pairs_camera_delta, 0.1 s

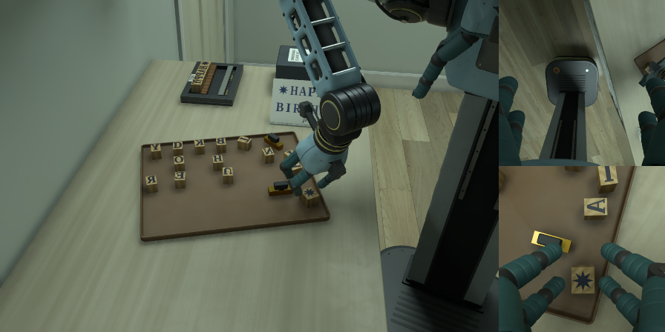R 106 23 912, -19 48 86, 90 -26 34, 34, tips 19 -25 131, 19 25 131, -19 25 131, -19 -25 131. L 283 -88 609, 0 79 61, -88 -29 37, 112, tips 19 66 131, 19 -66 131, -19 -66 131, -19 66 131. Base. Camera 629, 1 -79 -61

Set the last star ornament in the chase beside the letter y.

R: position x=+0 y=+11 z=+8 grip=-1 index index_x=+0 index_y=+0 index_z=+0 middle middle_x=+0 middle_y=+0 middle_z=+0 ring ring_x=+0 ring_y=+0 ring_z=+0 | L: position x=+0 y=+0 z=+0 rotation rx=+0.0 ry=+0.0 rz=+0.1 | base forward=+0 left=+0 turn_left=+0.0
